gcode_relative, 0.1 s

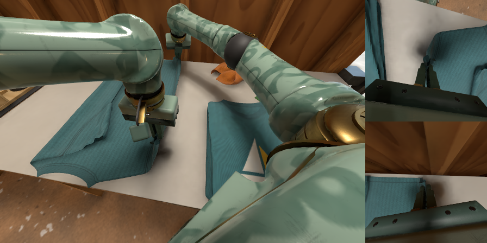R 760 -484 872, 41 -27 -87, -57 -82 -1, 4. L 396 -121 898, 0 -1 -100, 76 64 0, 6. Base. Head -40 52. Camera 206 -49 1191, 47 -40 -78, -65 -76 0

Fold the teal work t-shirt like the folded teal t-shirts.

T1 G91 G1 X1.6 Y2.3 Z2.5 A-0.5 B-0.6 C0.0 S6.2
T2 G91 G1 X4.9 Y4.4 Z5.3 A0.0 B0.0 C0.0 S7.1
